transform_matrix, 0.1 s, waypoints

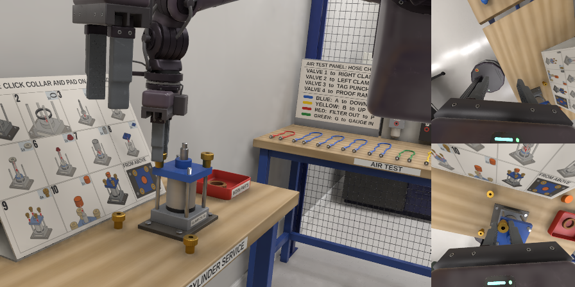R 514 -31 144, 0 0 -100, 35 -94 0, 24. L 378 277 292, 0 0 -100, 88 -48 0, 62. Base. Camera 26 678 358, 45 -87 -21, -88 -48 8
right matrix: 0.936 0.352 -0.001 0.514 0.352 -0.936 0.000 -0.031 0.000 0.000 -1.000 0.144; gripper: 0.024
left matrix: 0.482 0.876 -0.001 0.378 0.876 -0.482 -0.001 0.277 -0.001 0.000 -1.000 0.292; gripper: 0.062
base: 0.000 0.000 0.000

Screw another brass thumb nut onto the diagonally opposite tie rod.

right matrix: 0.954 0.299 -0.001 0.515 0.299 -0.954 0.000 -0.031 -0.001 0.000 -1.000 0.143; gripper: 0.000
left matrix: 0.481 0.877 -0.003 0.379 0.877 -0.481 0.001 0.276 -0.001 -0.003 -1.000 0.292
